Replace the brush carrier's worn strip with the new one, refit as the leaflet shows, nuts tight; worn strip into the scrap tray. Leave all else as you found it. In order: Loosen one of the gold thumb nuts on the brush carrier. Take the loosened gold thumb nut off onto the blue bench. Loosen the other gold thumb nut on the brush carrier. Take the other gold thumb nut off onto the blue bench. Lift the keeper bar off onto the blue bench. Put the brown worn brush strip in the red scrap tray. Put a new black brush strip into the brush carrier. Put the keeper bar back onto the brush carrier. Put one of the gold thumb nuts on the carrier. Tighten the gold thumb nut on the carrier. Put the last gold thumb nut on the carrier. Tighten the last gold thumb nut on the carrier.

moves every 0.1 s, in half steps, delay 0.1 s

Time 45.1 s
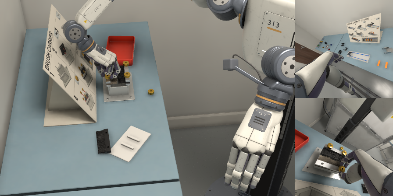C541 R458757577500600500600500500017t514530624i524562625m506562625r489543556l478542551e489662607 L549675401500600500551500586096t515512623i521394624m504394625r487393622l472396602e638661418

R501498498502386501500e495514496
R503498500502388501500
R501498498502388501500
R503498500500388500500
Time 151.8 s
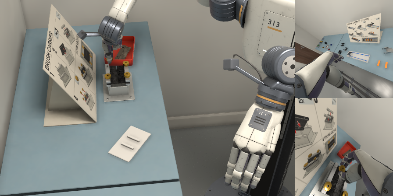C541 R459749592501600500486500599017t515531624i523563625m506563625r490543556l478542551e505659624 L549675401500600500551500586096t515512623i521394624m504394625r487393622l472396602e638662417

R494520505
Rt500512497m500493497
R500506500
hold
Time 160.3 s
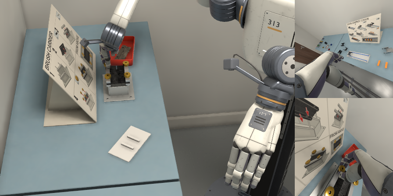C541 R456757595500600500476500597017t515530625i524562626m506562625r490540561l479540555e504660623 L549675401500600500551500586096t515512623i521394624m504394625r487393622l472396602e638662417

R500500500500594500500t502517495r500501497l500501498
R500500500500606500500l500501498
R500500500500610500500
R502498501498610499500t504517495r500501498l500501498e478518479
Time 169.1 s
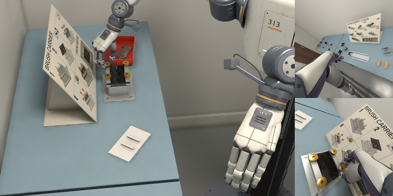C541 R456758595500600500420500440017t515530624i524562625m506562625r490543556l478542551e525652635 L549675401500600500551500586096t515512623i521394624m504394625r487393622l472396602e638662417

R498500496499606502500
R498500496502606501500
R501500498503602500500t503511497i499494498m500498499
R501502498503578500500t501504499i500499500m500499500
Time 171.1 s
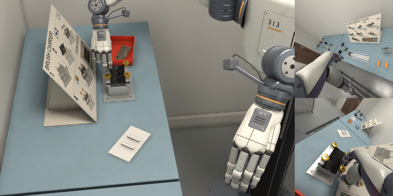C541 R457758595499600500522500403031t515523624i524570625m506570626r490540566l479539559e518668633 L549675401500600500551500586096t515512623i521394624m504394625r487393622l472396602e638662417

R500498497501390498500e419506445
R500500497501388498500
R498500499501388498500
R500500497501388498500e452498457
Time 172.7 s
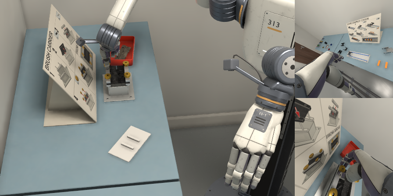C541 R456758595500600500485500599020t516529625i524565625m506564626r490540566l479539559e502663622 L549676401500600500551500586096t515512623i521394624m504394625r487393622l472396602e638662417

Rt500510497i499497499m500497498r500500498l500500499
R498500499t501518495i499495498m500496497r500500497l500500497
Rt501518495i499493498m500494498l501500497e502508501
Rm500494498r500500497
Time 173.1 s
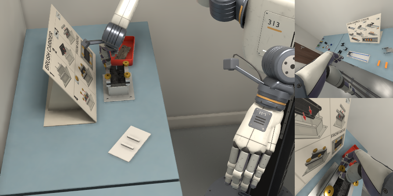C541 R457758595501600500469500595018t515530624i524564625m506563625r490540564l478539558e504661624 L549675401500600500551500586096t515512623i521394624m504394625r487393622l472396602e638662417

Rr500500497l501501498
Rt501515495m500493497l501500498
R499500502500508500500r500500497l500500498
R498500503499522502500l500500498
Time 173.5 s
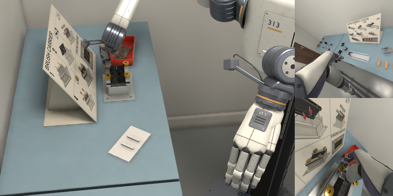C541 R457758595501600500469500595017t515531624i524563625m506563625r490540561l479540555e505662624 L549675401500600500551500586096t515512623i521394624m504394625r487393622l472396602e637662418

R498500503500550503500
R498500503502584501500t503516495r500501497l500501498
R499500502501608498500e464530471
R499500502498616499500
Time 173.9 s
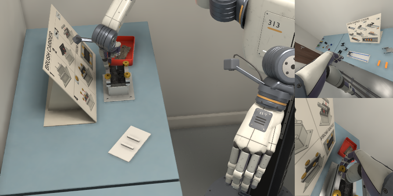C541 R456758595499600500512500599017t514530624i524562625m507562625r490540558l479540553e500664621 L549675401500600500551500586096t515512623i521394624m504394625r487393622l472396602e637662418

R500500503500616500500r500501499l500501499
R500500503501614498500
R500500503501616498500e488512489
R500500503500616500500t505516495r500501499l500501499
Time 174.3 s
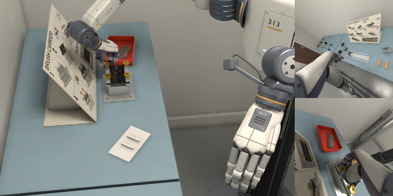C541 R456758595500600500581500559017t514530624i524562625m507563625r490541557l478541552e495668615 L549675401500600500551500586096t515512623i521394624m504394625r487393622l472396602e638661417

R500498503500618500500
R500498503498616499500e517506520
R500500503500614500500
R502500501500616500500e545506543 Le500500500
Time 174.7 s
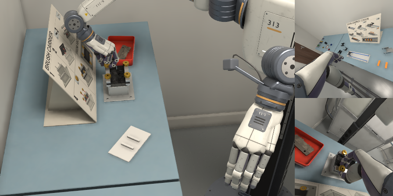C541 R456758595500600500598500480017t515531624i524563625m507563625r490542556l478542551e496669616 L549676401500600500551500586096t515512623i521394624m504394625r487393622l472396602e638662418

R503500502499616502500
R503500502497616500500
R503498502498616499500e578494560
R502500501500616500500
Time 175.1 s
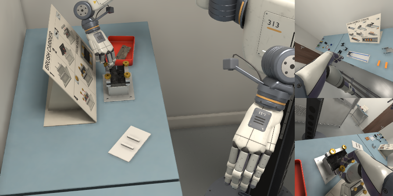C541 R456758595500600500553500415017t515531624i524563625m507563625r490542556l478542551e506670626 L549675401500600500551500586096t515512623i521394624m504394625r487393622l472396602e637662418

R503500500499618502500e592482553
R503498500499618502500
R503500500499618502500
R501500498499616502500
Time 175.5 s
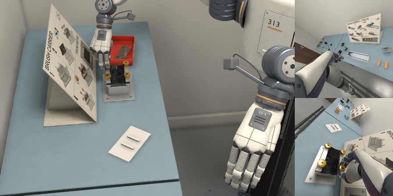C541 R456758595500600500473500404017t515531624i524563625m507563625r490542556l478542551e522666636 L549675401500600500551500586096t515512623i521394624m504394625r487393622l472396602e638661417

R501498498499608502500
R500498497499598502500
R498500499500584500500
R498500499500572500500
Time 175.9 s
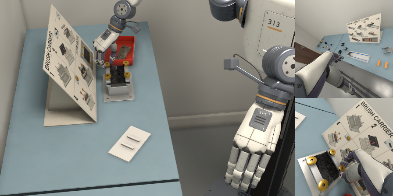C541 R456758595500600500415500447017t514531624i524563625m507563625r490542556l478542551e524649634 L549675401500600500551500586096t515512623i521394624m504394625r487393622l472396602e638661417

R498500499500562500500e445452447
R498500499500552500500t507516496i498494498r499501500
R497500500500542500500
R497500500502528501500
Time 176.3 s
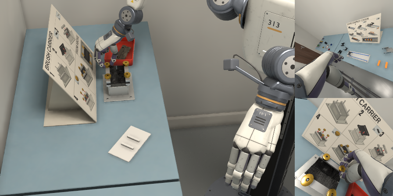C541 R457758595500600499401500485017t513531624i524562625m507563625r490543556l478542551e513638624 L549675401500600500551500586096t515512623i521394624m504394625r487393622l472396602e637662418

R499500502502518501500t509516495
R500500497500514500500
R500500497500514500500
R500500497500514500500
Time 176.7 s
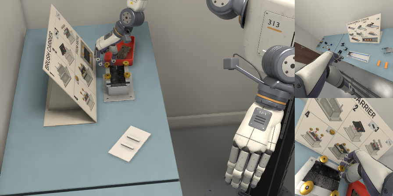C541 R456758596500600500400500498017t514531624i524563625m507561625r489543556l478542551e510637621 L549675401500600500551500586096t515512623i521394624m504394625r487393622l472396602e637662418

R498500496500518500500t509516495m499496498
R498500496500526500500e480496483
R498500496500526500500
R497502498500518500500
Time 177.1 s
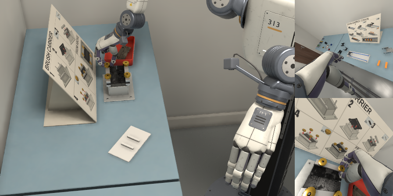C541 R457758595500600500401500513017t517531624i524563625m506562624r489543556l478542551e508636618 L549675401500600500551500586096t515512623i521394624m504394625r487393622l472396602e637662418

R498502499500512500500
R498500499500510500500t504516495m500495499
R498500499500510500500
R497502500500510500500
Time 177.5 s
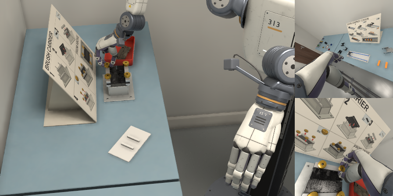C541 R457758595500600500402500520017t517531624i524563625m506562625r489543556l478542551e506636617 L549675401500600500551500586096t515512623i521394624m504394625r487393622l472396602e638662417

R497502500500510500500
R499500502500512500500
R499500502500510500500
R499502502500510500500
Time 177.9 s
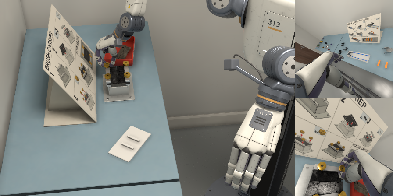C541 R457758595500600500404500528017t516531624i524563625m506563625r489543556l478542551e505636616 L549675401500600500551500586096t515512623i521394624m504394625r487393622l472396602e638661417

R499502502500510500500
R499500502500510500500
R497502500500510500500
R499500502500500500500
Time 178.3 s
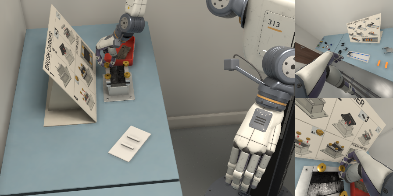C541 R457758595500600500406500534017t516531624i524563625m506563626r489543556l478542551e504636616 L549675401500600500551500586096t515512623i521394624m504394625r487393622l472396602e638661417

R499500502
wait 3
Rt505514496
Rt502507498i499497499m500497499
Rt500499500i500501500m500501500
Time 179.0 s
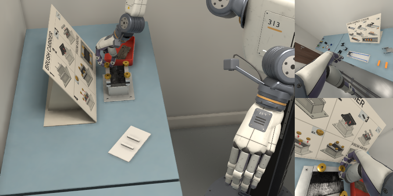C541 R457758595500600500405500533017t515530624i524563625m506563626r489543556l478542551e504636616 L549675401500600500551500586096t515512623i521394624m504394625r487393622l472396602e638661417

Rt500497500i500503500m500503500
R500500500t501496500i500505500m500505500
Rt501490500i500511500m500511500r500499502l500499501
Ri500509500m500509500r500500504l501497503
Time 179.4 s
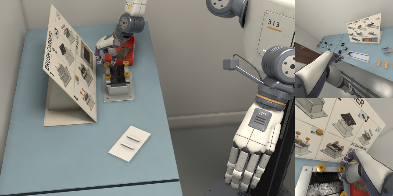C541 R456758595500600500406500533025t515526624i524567625m506567626r489543556l478542551e504636616 L549675401500600500551500586096t515512623i521394624m504394625r487393622l472396602e638661417

Rt500494500r500499504l501498506
Rr500498506l501499504
Rr500498505l500500502
Rr500499504l500500502
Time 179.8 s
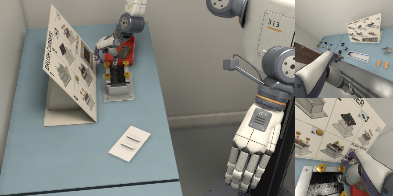C541 R456758595500600500406500533041t515519624i524575625m506575626r490541562l478540556e504636616 L549675401500600500551500586096t515512623i521394624m504394625r487393622l472396602e638661417

R500498500
Rr500500502
R500490500l501500502
R500482500
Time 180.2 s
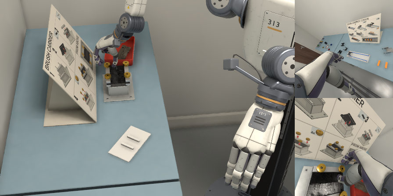C541 R457757595500600500406500533041t515519624i524575625m506575626r490540565l478540558e504636616 L549675401500600500551500586096t515512623i521394624m504394625r487393622l472396602e638661417

R507466500500500503500
R517452500502500507500
R526434502503500512500
R532422504505500516500l500499501
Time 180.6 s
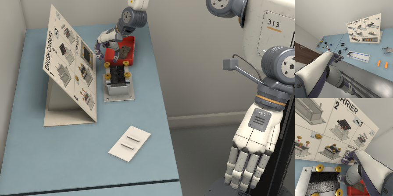C541 R458749595496600501406496533041t515519624i524575625m506575626r490540566l479540559e509631616 L549675401500600500551500586096t515512623i521394624m504394625r487393622l472396602e638661417

R535420503505500516500
R533428502505500516500
R526446502505500514500
R518464503503500510500e533476499
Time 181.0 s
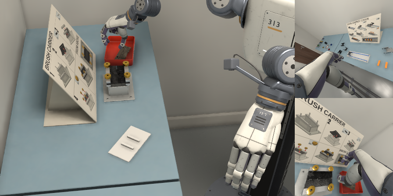C541 R464735596486599505407485533041t515519624i524575625m506575626r490540566l478539560e522621619 L549675401500600500551500586096t515512623i521394624m504394625r487393622l472396602e638661417

R509482502e515486496
Re507494498
hold
hold
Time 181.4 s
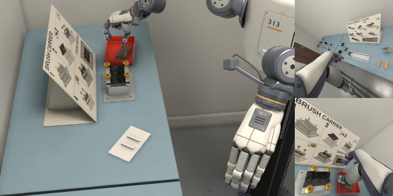C541 R467730596481598506407481533041t515519624i524575625m506575626r490540566l478539560e527617619 L549675401500600500551500586096t515512623i521394624m504394625r487393622l472396602e638661417

hold
hold
hold
hold
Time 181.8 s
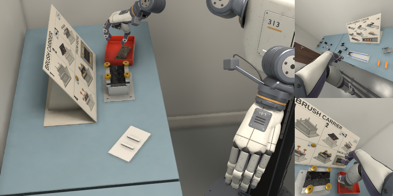C541 R467730596482598506407481533041t515519624i524575625m506575626r490540566l478539560e527618619 L549675401500600500551500586096t515512623i521394624m504394625r487393622l472396602e638661417

hold
hold
hold
hold
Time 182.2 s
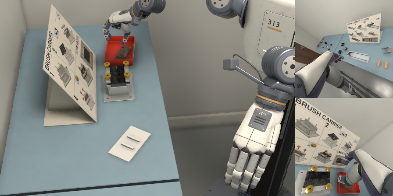C541 R467730596482598506407481533041t515519624i524575625m506575626r490540566l478539560e527618619 L549675401500600500551500586096t515512623i521394624m504394625r487393622l472396602e638661417

done
